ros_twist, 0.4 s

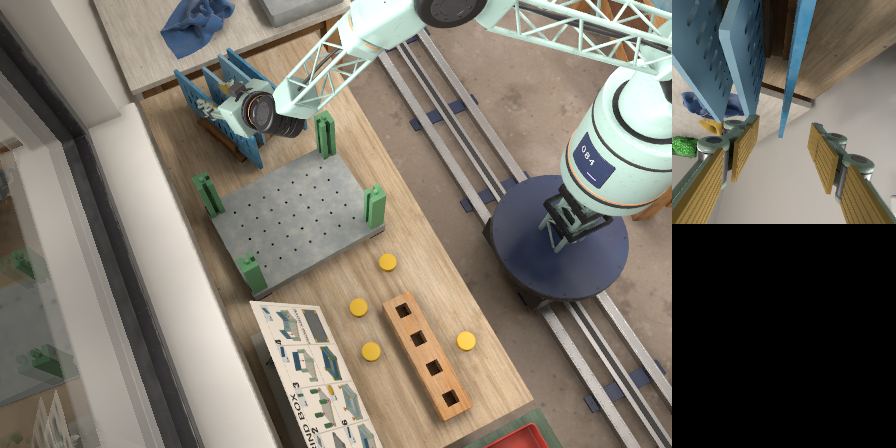R 968 -557 232, 28 -77 -58, 94 34 0, 62. Camera 1060 443 1545, -15 -37 -92, -90 43 -3

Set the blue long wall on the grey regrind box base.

twist: {linear: {x: 0.008, y: -0.019, z: -0.059}, angular: {x: 0.01, y: -0.01, z: 0.02}}
gripper: {position: 0.034}
